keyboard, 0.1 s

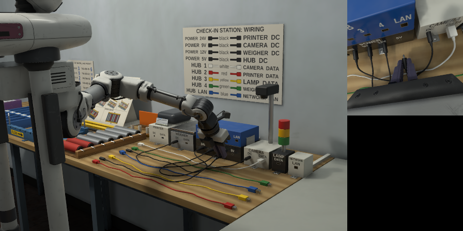R 167 473 1462, 34 86 37, 73 1 -69, 11. Base. Camera 523, -1 21 98, 100 4 0

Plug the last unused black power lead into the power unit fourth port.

> d7 f3 w8 x11
